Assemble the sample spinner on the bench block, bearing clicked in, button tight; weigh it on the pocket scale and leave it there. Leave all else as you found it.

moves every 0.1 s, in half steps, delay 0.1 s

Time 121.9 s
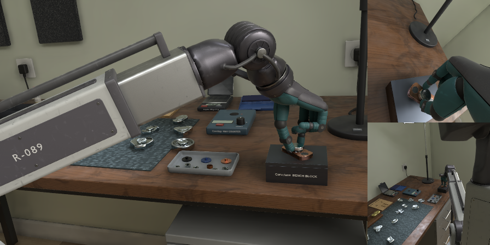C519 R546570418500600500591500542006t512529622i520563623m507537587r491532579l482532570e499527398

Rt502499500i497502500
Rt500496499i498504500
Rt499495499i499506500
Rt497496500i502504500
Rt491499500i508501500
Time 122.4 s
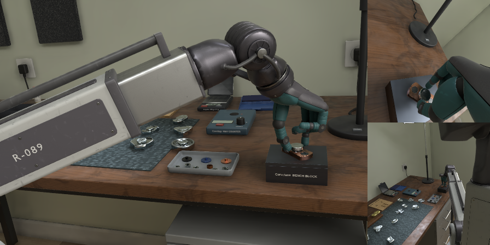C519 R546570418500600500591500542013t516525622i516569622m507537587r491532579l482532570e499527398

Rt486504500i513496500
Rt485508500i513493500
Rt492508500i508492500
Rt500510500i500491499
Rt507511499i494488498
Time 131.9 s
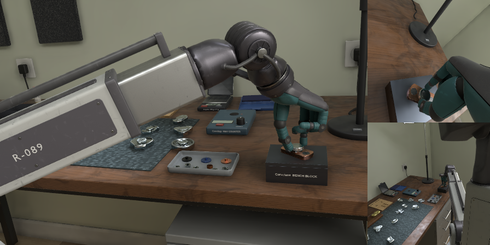C519 R546570418500600500591500542008t514528622i516565623m507537587r491532579l482532570e499527398

Rt498496500i502504500
Rt492499500i508501500
Rt486504500i513496500
Rt486507500i514493500
Rt491508500i508492499
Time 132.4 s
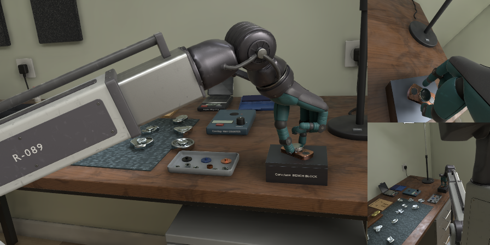C519 R546570418500600500591500542011t504527622i526567623m507537587r491532579l482532570e499527398

Rt500510499i500491498
Rt507512499i494489498
Rt510512498i494489497
Rt510507499i495493498
Rt511507498
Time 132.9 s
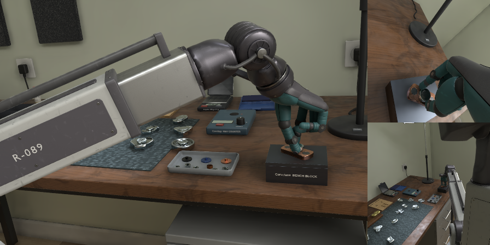C519 R546570418500600500591500542000t501535622i528557622m507537587r491532579l482532570e499527398

Rt511507498i495494498
Rt511508498i494494498
Rt511508497
Rt511509496i494493497
Rt511511496i495491497
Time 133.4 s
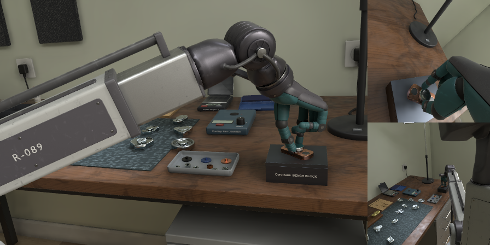C519 R546570418500600500591500542004t508530623i523562623m507537587r491532579l482532570e499527398

Rt509511496i495491497
Rt507512496i497490498
Rt501498499i497503500
Rt499495500i499506500
Rt498495500i501505500
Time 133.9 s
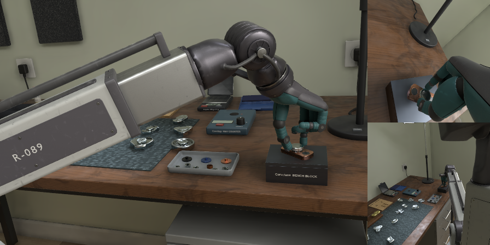C519 R546570418500600500591500542009t516528622i515566623m507537586r491532579l482532570e499527398

Rt493497500i506503500
Rt488502500i512498500
Rt485506500i514494500
Rt488508500i510492500
Rt496509500i503492499
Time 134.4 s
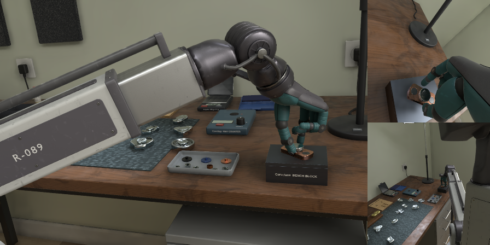C519 R546570418500600500591500542008t502528622i529566623m507537586r491532579l482532570e499527398

Rt505511499i497490498
Rt509512498i493488497
Rt510507499i494492498
Rt510507499
Rt510507498i495493498
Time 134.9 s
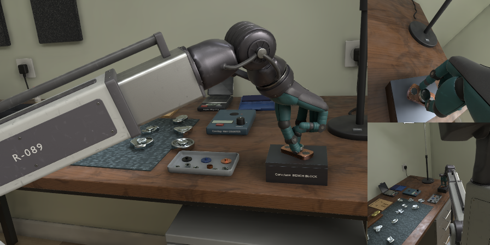C519 R546570418500600500591500542000t502534622i527558622m507537587r491532579l482532570e499527398

Rt511507498i495493498
Rt512507497i495493497
Rt512508497i494493497
Rt512509496i494492497
Rt511510497i495491498
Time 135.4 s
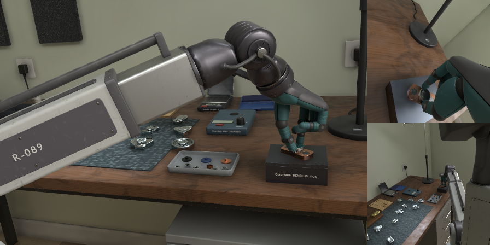C519 R546570418500600500591500542004t508531622i521562622m507537587r491532579l482532570e499527398

Rt510511497i497490498
Rt504498500i497502500
Rt501495500i498505500
Rt500494500i499506500
Rt497496500i503504500
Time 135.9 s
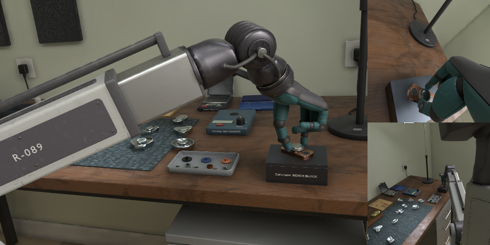C519 R546570418500600500591500542010t515527622i515567623m507537587r491532579l482532570e499527398

Rt491500500i510500500
Rt486505500i514496500
Rt486508500i513493500
Rt493508500i506492500
Rt502510499i499490498
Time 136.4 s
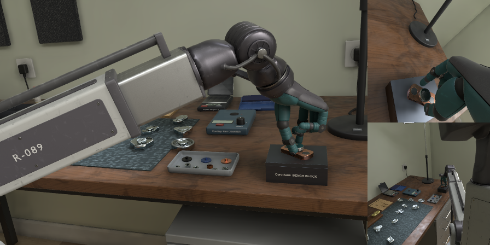C519 R546570418500600500591500542006t499530622i531564623m507537587r491532579l482532570e499527398

Rt508512498i494488497
Rt509511498i493489497
Rt510507499i495494498
Rt511506499
Ri495494498
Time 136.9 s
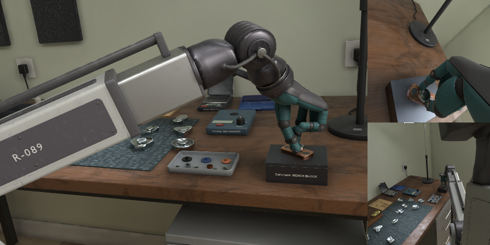C519 R546570418500600500591500542000t501535622i527558622m507537586r491532579l482532570e499527398

Rt512507498i495494498
Rt512508497i494494498
Rt512509497i494493498
Rt512510496i495492497
Ri496490497
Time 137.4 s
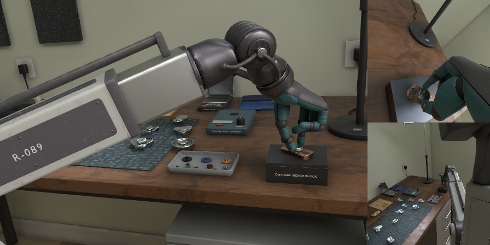C519 R546570418500600500591500542005t509530622i520563623m507537587r491532579l482532570e499527398

Rt509511496
Rt503497500i498504500
Rt501494500i499507500
Rt498494500i501506500
Rt493497500i507502500
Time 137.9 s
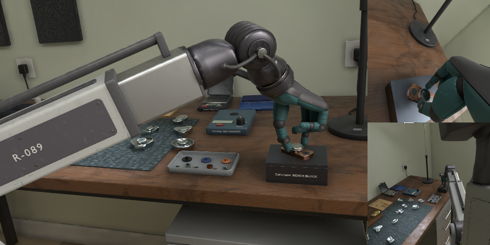C519 R546570418500600500591500542012t515526622i516568622m507537587r491532579l482532570e499527398

Rt487503500i512497500
Rt485507500i514493500
Rt490508500i509493500
Rt499509500i502492500
Rt506511499i495489498
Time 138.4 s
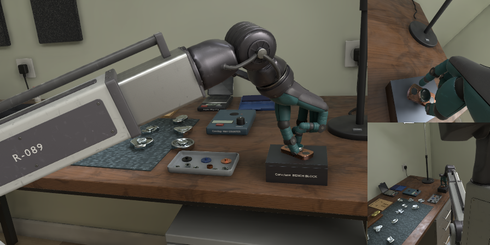C519 R546570418500600500591500542005t499530622i531564623m507537587r491532579l482532570e499527398

Rt509512498i493488497
Rt510508499i495493498
Rt510507499
Rt511507498i496494498
Rt511507498i495494498
Rt512508497i494494498
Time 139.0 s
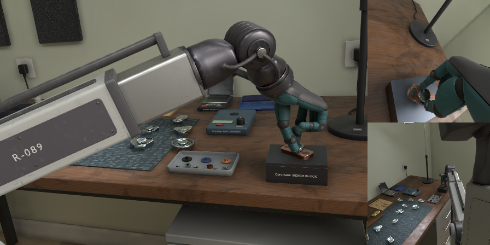C519 R546570418500600500591500542000t503533622i527558622m507537587r491532579l482532570e499527398

Rt511509497i493494498
Rt511510496i494492497
Rt510511496i495491497
hold
Rt501497500i497504500
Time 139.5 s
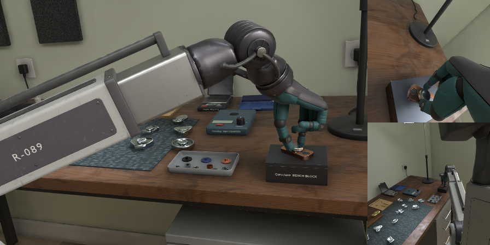C519 R546569418500600500591500542004t514531622i518562622m507537587r491532579l482532570e499527398

Rt500493500i499507500
Rt499493500i500507500
Rt495496500i504504500
Rt489501500i510500500
Rt485506500i514495500
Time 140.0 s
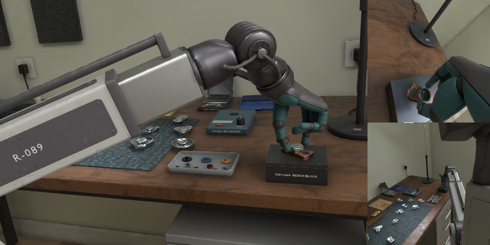C519 R546570418500600500591500542014t514524622i517569622m507537587r491532579l482532570e499527398

Rt486508500i512493500
Rt495509500i505492500
Rt503510499i497490499
Rt509512498i493488497
Rt510508500i494491498
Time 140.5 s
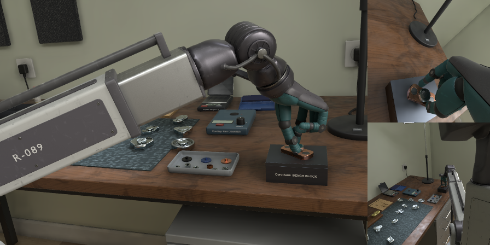C519 R546570418500600500591500542000t500534622i530560622m507537587r491532579l482532570e499527398

Rt510507499
Rt510507498i496494498
Rt511507498i495494498
Rt512507498i495494498
Rt512507497i494494497
